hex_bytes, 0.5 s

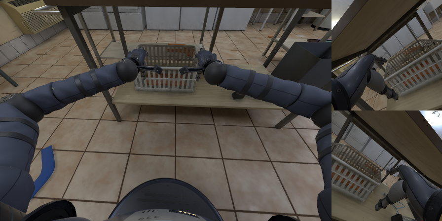R 156 324 546, 3 81 59, 4 -59 81, 96, tips 15 -12 123, 24 102 126, 6 106 125, -10 41 66, -21 39 59. L -104 324 559, 3 81 59, -4 59 -81, 96, tips 15 12 123, 24 -105 124, 7 -106 126, -10 -40 66, -21 -39 60. Base. Head 3 50. Camera 937, 0 77 64, 100 0 0

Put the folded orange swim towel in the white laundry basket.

8008008008008008000008008008008008008008008008008008008008008008008008008008008008000008008008008008008008008008008008008008008008006718007E8800800
